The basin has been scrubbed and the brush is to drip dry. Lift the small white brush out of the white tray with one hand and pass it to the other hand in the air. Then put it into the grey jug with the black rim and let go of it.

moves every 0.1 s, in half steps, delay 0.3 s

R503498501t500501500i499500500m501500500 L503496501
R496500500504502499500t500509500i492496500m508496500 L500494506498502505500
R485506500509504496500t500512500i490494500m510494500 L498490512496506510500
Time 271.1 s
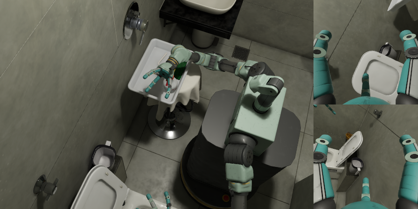C563 R502844446443507418418502557142t500418647i571541647m429541647e588883512 L502851312452507588581541541142t500582647i571459647m429459647e596868274

R467516498519508493500t500511500i491494500m509494500 L494484524492512518500
R449526497528512489500t500508499i491495499m509495499 L489480532491516525500
R436532496535516486500t500506500i491495500m509495500 L484476541487520533500
R429536496541516484500t500505500i491495500m509495500 L484474545487524538500
R431540504543516483500t500506500i490494500m510494500 L485472549486526540500
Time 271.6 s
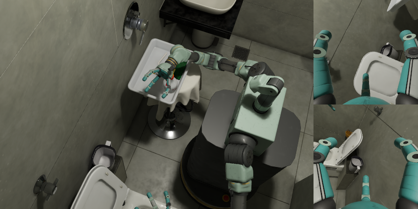C563 R499846446442514420419501559122t500431647i560534647m440534647e585879513 L501850314455506589580547537142t500582647i571459647m429459647e592867273

R435546515543516483500t500507500i490494500m510494500 L485476549486526540500
R444554538542512481500t500508500i490494500m510494500 L487478548484524541500
R454562562540510477500t500508500i490494500m510494500 L487482548483524539500
R469566588540504475500t500508500i490494500m510494500e483444517 L488484550483524539500
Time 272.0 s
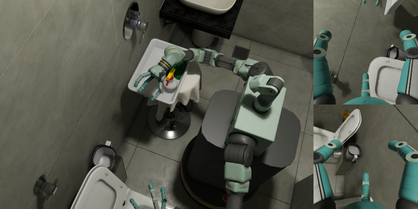C563 R487853446437536431424494565099t500439647i548528647m452528647e576868514 L498846322466505594572566522142t500582647i571459647m429459647e583865273

R484566606535502475500t500508500i490494500m510494500 L488486550485526538500
R501564616533498476500t500509500i495497500m505497500 L487488548486524540500
R512560620533498474500t500512500i495497500m505497500 L489490548486524540500
R523556622535498475500t500512500 L489492548484524541500
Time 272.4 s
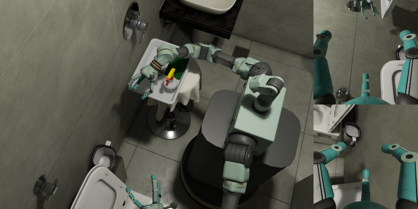C563 R479864456440558445426488567074t500449647i536521647m464521647e572859517 L496844330479507597557582506142t500582647i571459647m429459647e574861273

R531552621537500474500t500503499i494497498m506497498 L489496548484524541500
R542550621537500474500t500511497i483490494m517490494 L486498546484526541500
R548546619539500474500t500504499i495497499m505497499e518458527 L486500546485524538500
R557540619539500474500t500512497i489494496m511494496e522460528 L486500546485526538500
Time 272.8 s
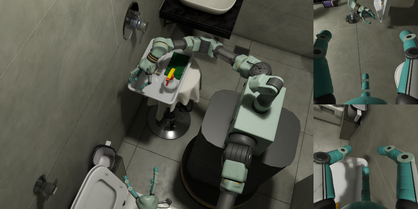C563 R481875476450575457424486563056t500462647i530517647m470517647e575850523 L494843338491512599537593492142t500582647i571459647m429459647e565855273

R562534617540500475500t500498502i509505503m491505503e524462527 L486502546485524538500e447442508
R569526612540500475500e529460529 L487502542484524541500e445452513
R576520608538500476500t500495502 L487504542484522541500
R578512602537500479500 L486506540485524538500
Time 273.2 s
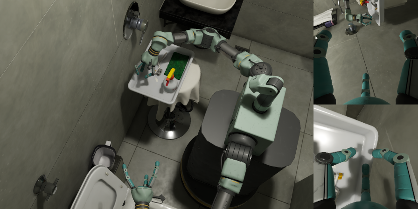C563 R489884496463589475422484560032t500471644i519511643m481511643e579844528 L491843345502519598514597481142t500582647i571459647m429459647e557845274

R577508596535500480500 L483508543485524538500
R570506582529500482500 L483510543485524538500
R557504566524500484500 L483508543485522538500
R539502544515500490500e515474511 L484506536487520533500
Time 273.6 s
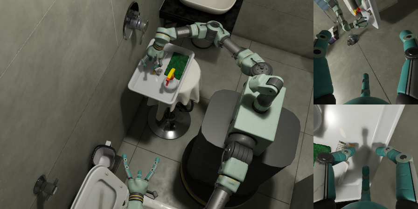C563 R501887515475597495419482556051t500466647i529517647m471516647e586837534 L489845352509529595489595472142t500582647i571459647m429459647e548844278

L488504529491516525500
R510498509 L493502520493510516500
hold
hold
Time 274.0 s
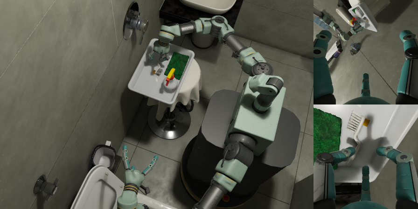C563 R510889525483598508418481554051t500466647i529517647m471517647e590833537 L485847358515539591466588468142t500582647i571459647m429459647e540847284

hold
hold
hold
hold
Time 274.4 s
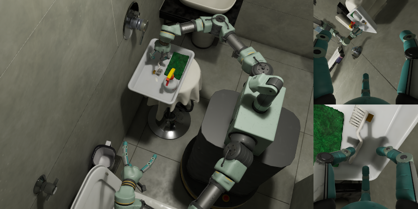C563 R511889526483598508418481554051t500466647i529517647m471517647e590832537 L485847360515541590461586467142t500582647i571459647m429459647e538847285

R503496501 L506496500
hold
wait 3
R505516507t500504500i496498500m504498500
R507534512503498501500t500505500
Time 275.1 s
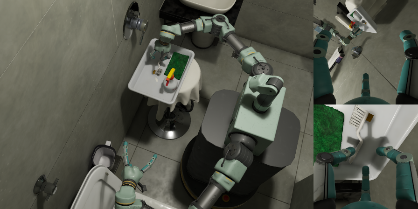C563 R511888526483598508418481554051t500466647i529517647m471517647e590832537 L485847360515541590461586467142t500582647i571459647m429459647e539847285

R509558518t500505500i496498500m504498500
R509570518t500503499i496498499m504498499
R507570512t500511496i486492494m514492494
R505562507t500504499i495497499m505497499
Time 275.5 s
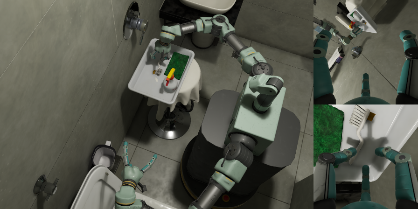C563 R511893527483598509417481553043t500471647i526515647m474515647e591835537 L485847360515541590461586467142t500582647i571459647m429459647e539847285

R503544503t500509497i490494496m511494496
R503530501t500495502i506504503m494504503
R503516501m493504503
R502506499
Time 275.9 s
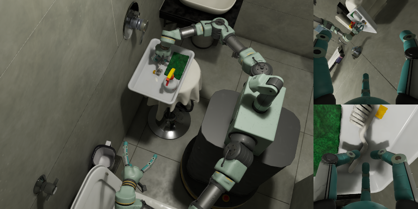C563 R512904529483598509417481553024t500478644i517510644m483510644e591840537 L485847360515541590461586467142t500582647i571459647m429459647e539847285

hold
Rt500502501i497498500m503498500
Rt500503501
Rt500503501m504497500
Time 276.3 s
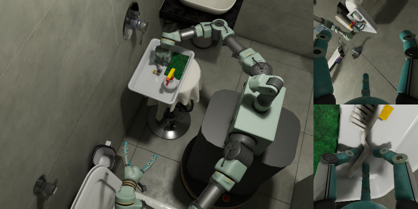C563 R512906529483598509417480553036t500474646i522513646m477513647e591841536 L485847360515541590461586467142t500582647i571459647m429459647e539847285

Rt500504500i497498500m504498500
Rt500505500i497498500m504498500
Rt500505500i497498500m504498500
Rt500504500i497498500m504497500
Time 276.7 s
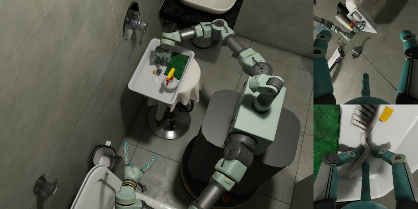C563 R512906529483598509417481553027t500478646i519511646m481511647e591841536 L485847360515541590461586467142t500582647i571459647m429459647e539847285

Rt500504500i497498500m504497500
Rt500504500i497498500m504497500
Rt500505500i497498500m505497500
Rt500499500i496498501m500500499
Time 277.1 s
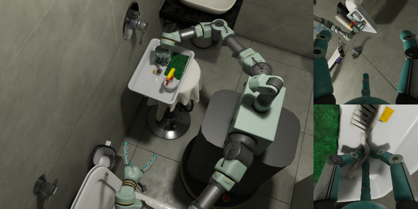C563 R512906529483598509417480553017t500484646i515509646m486508647e591842536 L485847360515541590461586467142t500582647i571459647m429459647e539847285

Ri496497500
Ri495497499m499500499
Ri495496499
Ri495497500
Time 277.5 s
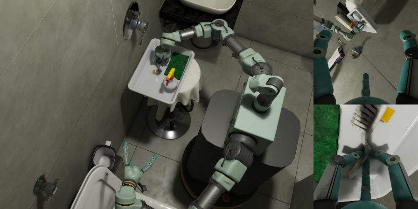C563 R512906529483598509417480553014t500484647i512508647m487508646e591842536 L485847360515541590461586467142t500582647i571459647m429459647e539847285

Rt500506498i495496497m505497498
Rt500516492i484490488m517490489
Rt500524485i475484477m527484479
Rt500525484i474482476m524484480
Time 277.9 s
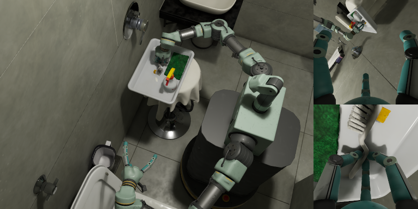C563 R512906529483598509417480553011t500484647i508505647m488507646e591842536 L485847360515541590461586467142t500582647i571459647m429459647e539847285

Ri476482478m521485483
hold
hold
R503478501m520484483 L506490509497498503500t500492500i493504500m507504500
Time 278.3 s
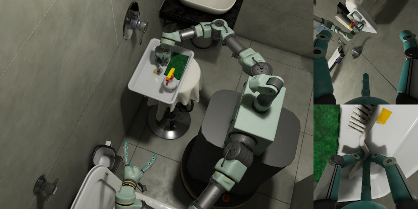C563 R512906529483598509417481553003t500487645i505505644m494505643e591841536 L485847360515541590461586467142t500582647i571459647m429459647e539847285

R502454499500502500500 L509482516496496506500t500488500i489506500m511506500
R500422496496508501500 L513472523493494509500t500489500i490506500m510506500
R498404490492514501500i477481478 L516466528491490510500t500492500i491505500m509505500
R497398482485524500500 L519458536487488512500t500494500i490506500m510506500
R495400476480534499500 L521452541486486514500t500495500i490506500m510506500
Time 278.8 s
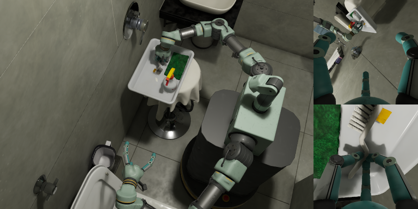C563 R512901529483598509418481554002t500487645i504505644m494505643e591838537 L485846362513543589459584465125t500571647i561465647m439465647e539846285

R493406473476540499500 L521448548483486517500t500494500i491505500m509505500
R493412471477542501500t500525484i478481478m519484484 L523446551483484517500t500493500i490506500m510506500
R493416466475542502500e479476491 L523444553483484517500t500492500i490506500m510506500
R493420460475542502500e481484490 L525442552483484517500t500492500i490506500m510506500
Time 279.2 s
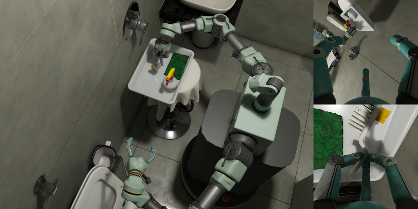C563 R511885525484599503428486568002t500487645i505504644m494505643e590831537 L488839368503551586456578456102t500563647i550471647m450471647e538843284

R493426455474542500500 L525444552483484517500t500492500i490506500m510506500
R492430449476540499500 L525444552483484517500t500491500i490506500m511506500
R493436445476540499500i479480479m518484485 L523446553483484516500t500492500i489506500m511506500
R493438440477542501500 L523444553483484517500t500489500i489506500m511506500
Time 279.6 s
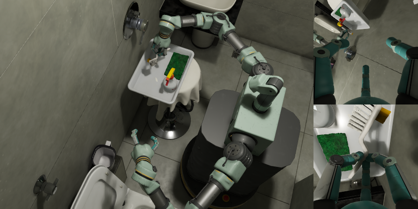C563 R509871519483598492447497585002t500486645i505504644m494504643e588827536 L491830377490559580453568444077t500553647i538478647m462478647e533839288

R495442435475542502500 L525446552483484517500t500488500i494504500m505503500
R495446433475542502500 L527448552483484517500t500488500i495503500m505503500
R496448431475542502500 L530452553483484517500t500487500i496502500m504502500
R496450426474542500500i479480479m517485486 L530456553481484518500t500496499i494503498m506503498
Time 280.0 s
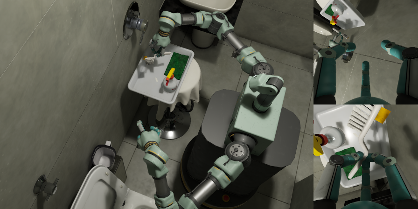C563 R508861509480597484468509594002t500486646i505504644m494504643e585825534 L494822385477565573453558433051t500540647i526485647m474485647e525832295

R495450424474542500500 L532460554481484518500t500489496i484509493m516509493
R497452423474542500500 L534464553483484517500t500496499i497502499m503502499
R499452423477542501500 L537468554483484517500t500489497i491505496m509506496
R502452424477542501500e475520482 L539474555483484517500t500501502i508495503m492496503
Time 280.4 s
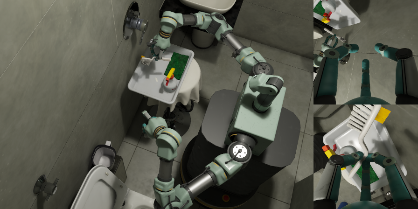C563 R506853497475594475491523597002t500486646i505504644m494504643e582826533 L498815393464569563454546424031t500529646i518489645m482489645e517822305

R504452423477542501500t500526483i480479479m516485486 L542478556481484518500
R504452423475542502500 L544484556481484518500m492495503
R506450424475542502500 L545488557483484517500
R508450423475540502500m515485487 L548494556483484516500
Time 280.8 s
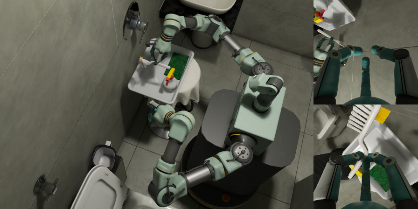C563 R506846484468590470514536592002t500486646i505504644m494504643e579828530 L504811402452570552458533416029t500524646i519489645m481489645e512808317

R512452424474540500500 L550500555483484516500
R514452421474540500500 L553502556483484517500
R514450423474542500500e462508466 L555506556483484517500
R516450422475542502500i481479480m514485488e458504461 L555506556483484517500e531408608
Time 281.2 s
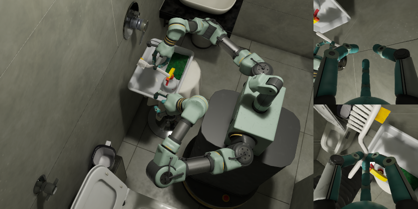C563 R506838472460585466534548581002t500486646i505504644m494504643e574829526 L511810411441570540463521409035t500526647i522487646m478487646e511794333

R517450424475542502500 L551508553483484517500e538414605
R517452424477542501500 L547508548484486515500
R516454427476540499500 L542506541486488514500
R515456431478536500500 L536504535489490511500e542450573
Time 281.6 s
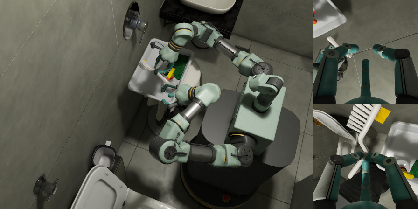C563 R508830459451580465551559563002t500486646i505504644m494504643e568830521 L519811420431567527471508405035t500526647i522487646m478487646e516778351

R512464444483530500500t501527482i482478480m513485489e474476472 L528502527490492508500
R511472457487522501500e483476479 L523502521493494505500
R507482474e492482490 L515500511497496503500
R504490488496506500500e496494495
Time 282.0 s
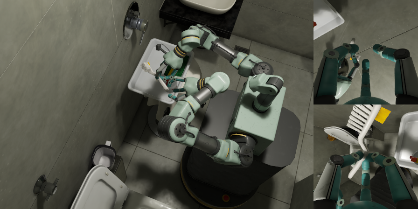C563 R510823448444575466562566543002t500486646i505504644m494504643e562827514 L525812426424563518477499403035t500526647i522487646m478487646e523768364

Re500498500 Le497500503
Rt501527482m512485490
hold
hold
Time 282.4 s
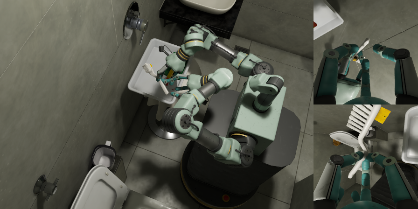C563 R511821445442574467565567536002t500486646i505504644m494504643e561824513 L526813428423562515479498402035t500526647i522487646m478487646e525766368

hold
Rt501527481i483477481m511485490
L501496497
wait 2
L492508501493498505500
L480518504489494509500
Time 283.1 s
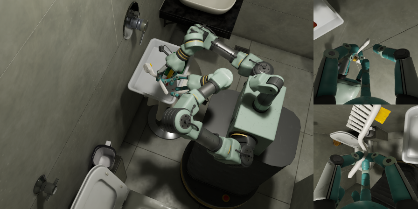C563 R511821445442574467565567536002t500486646i505503644m493503643e561824513 L526813428423562515479498402035t500526647i522487646m478487646e525766368

Rt501528481i484477482m510485491 L467526505487492510500
L463528504489494509500
L465526503493496505500
L470524501
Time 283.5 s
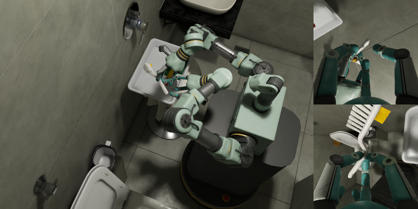C563 R511821445442574467565567536002t500486646i505503644m493503643e561824513 L524814428421561512480493402035t500526647i522487646m478487646e526766370

R503498497 L481514501
hold
hold
Lt500496500i497502500m503502500
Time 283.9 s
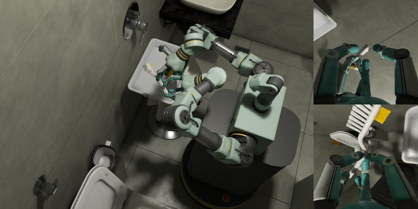C563 R511821445442574467565567536002t500486646i505503644m493503643e561824513 L518819429419559507483489402035t500526647i522487646m478487646e524768371

Rt501529480i484478481m509485491 Lt500495500
Lt500495500i497502500m504502500
Lt500495500i497502500m504502500
Lt500495500i497502500m504502500
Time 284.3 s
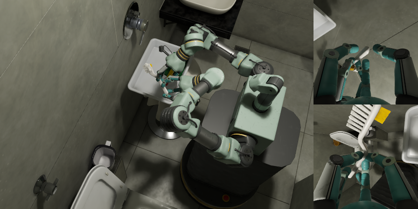C563 R511821445442574467565567536002t500486646i505503644m493503643e561824513 L517819429419559507483489402032t500524647i521488646m479488646e524769371

L503498497t500495500i497502500m504502500
Rt501529480i484478482m508484492 Lt500495500i496502500m504502500
Lt500495500i496502500m504502500
Lt500497500i496502500m504502500
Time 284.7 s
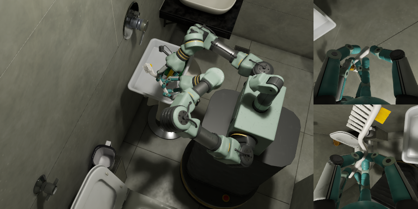C563 R511821445442574467565567536002t500486646i505503644m493503643e561824513 L517820429419559507483489402021t500517647i517490646m484490646e524769371

Lt500500499i496502500m504503500
Lt500501499i501500500m504503500
Lt500493497i494504497m506503497
Lt500482492i481511488m517509488
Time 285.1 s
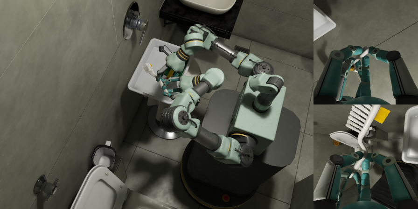C563 R511821445442574467565567536002t500486646i505503644m493503644e561824513 L517820429419559507483489402013t500514647i514492647m488493647e524769371

Lt500475486i471517478m527514479
Lt500476485i468519474m526513479
Lt500481488i470519476m520508486
Rt501529479i484479482m507483492 Lt500480487i469520475m520508485
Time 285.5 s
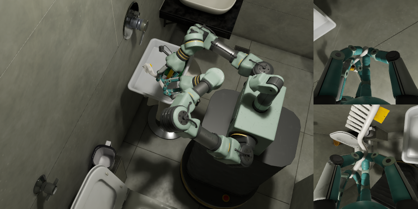C563 R511821445442574467565567537002t500486646i505503644m493503643e561824513 L517820429419559507483489402004t500509645i513492646m494499643e524769371

Lt500479486i468520473m522508484
Lm522507484
Li469521473
hold
Rt501516491i490491492m505494496
Rt500500501i499500500m501500500 Lt501484491i475518481m517502491
Rt500499500i501501500m499501500 Lt501486492i478517483m514500493
Rt500498500i502501500m497501500 Lt501486492i476518481m515499493
Rt500497499i503501499m496501500 Lt501486492
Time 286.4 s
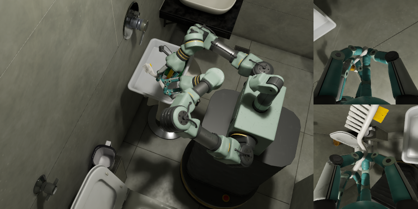C563 R511821445442574467565567537004t500484646i505504645m493504644e561824513 L517820429419559507483489402003t500508645i513492646m494499643e524769371

Rt500495499i509504500m493503501
Rt500495500i510505501m492504502 Lt501486492i475519480m515499493
Rt500498501m493504502
R507490501t500501501 Lt500485491i477513485m516508488
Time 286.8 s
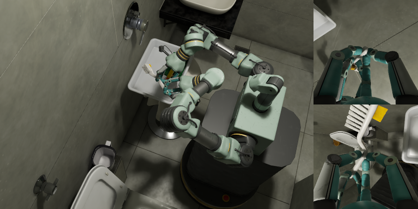C563 R511821445442574467565567536013t500480646i509506645m489506644e561824513 L517820429419559507483489402004t500508645i513492646m494498643e524769371

R518476508i502501501
R526462526i501501501m499501501 L493502494496502500500
R530454553 L480512487490504497500
R518460581 L460526475483510494500
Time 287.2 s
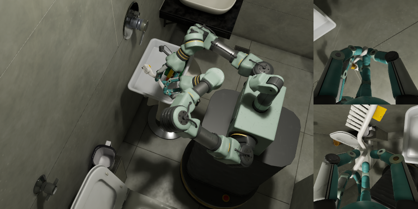C563 R511820446442574467565567536024t500479647i517510646m483510646e561823513 L517820429419559507483489402004t500508645i513491646m494499643e524769371

R501474605 L440540464472514490500i478515485m516506489
R486488616 L425550457466518486500
R479496614e552520548 L415558450462518485500
R481498598 L412560447459520484500t500483489i476517481m519507486
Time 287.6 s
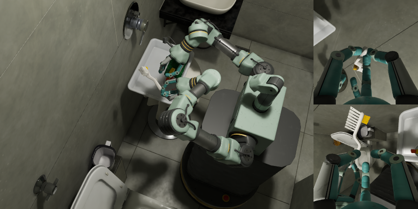C563 R515814457442574467565567536026t500479647i518510647m482510647e568820521 L512823426421561506478481404004t500508645i513491646m494499643e520772366

R486498577 L411562445457522485500t500481487i473519478m522509483
R492496551 L409560446457522485500t500478485i470520475m524510480
L409562446457522485500m524511480
L409562446459520484500t500479486
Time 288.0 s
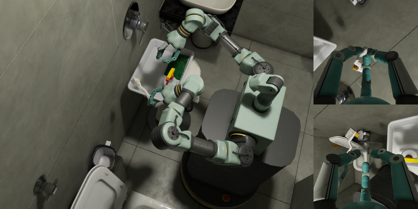C563 R511814474442574467565567536026t500479647i518510647m482510647e576822528 L498833418428569499466463414003t500508645i513492646m494499643e515779355

R502498499 L409562446459520484500
L409562446459520484500
R502498499 L409562446457522485500
L410562448457522485500
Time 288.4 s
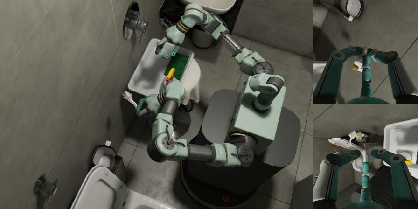C563 R511814478442574467565567536026t500479647i518510647m482510647e578822529 L483844409434574490452447430003t500508645i513492646m494499643e512786347

L408562449457522485500
L410562448459520484500
L409562446459522484500
L410562448460522486500
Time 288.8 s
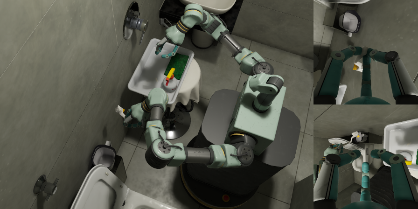C563 R511814478442574467565567536026t500479647i518510647m482510647e578822529 L467855400439576479439438451003t500508645i513492646m494499643e509791345

L410562448458522487500
L410562448458522487500
L410562448457522485500
L413560451460520486500
